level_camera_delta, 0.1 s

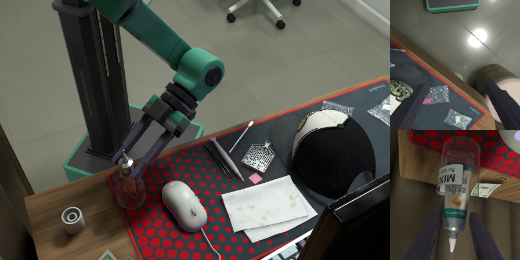R -104 606 441, -60 50 -62, 73 1 -69, 39. L 251 410 826, 0 100 0, 33 0 94, 80. Camera 1469, 3 75 66, 100 -4 0

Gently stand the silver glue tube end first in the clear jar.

R500500500500500500505 L500500500500500500500
